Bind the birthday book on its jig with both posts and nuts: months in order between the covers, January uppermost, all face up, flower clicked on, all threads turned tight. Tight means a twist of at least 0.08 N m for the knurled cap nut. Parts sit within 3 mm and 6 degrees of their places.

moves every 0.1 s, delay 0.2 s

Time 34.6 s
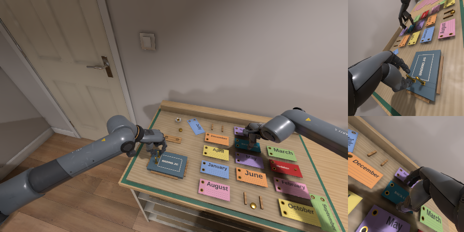C543 R591641361500600500526500597064t517507624i527587625m506587625r487540567e624567261 L483637345508600500413507452008t517470623i525437625m506456572r487459564e393593273

L506481516500504502500
L513487531501508503500
L519492543501512504500
L521493548500514504500
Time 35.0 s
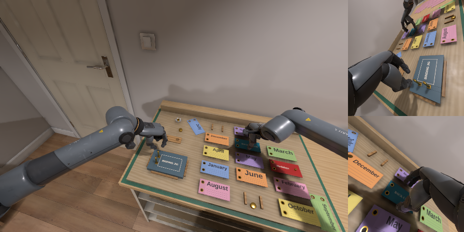C543 R591641362500600500526500597064t517507624i527587625m506587625r487540567e624567261 L485629348507600500411506454007t517471623i525437625m506456575r487460567e394590278

L519493541500512504500
L513494528501508502500
L506496515
L501498505501501500500
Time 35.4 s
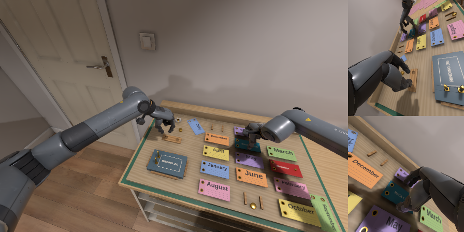C543 R591641361500600500526500597064t517507624i527587625m506587625r487540567e624567261 L492626365502600499405501469007t517471623i525437625m506456575r487460567e409585296

hold
hold
hold
R503508500
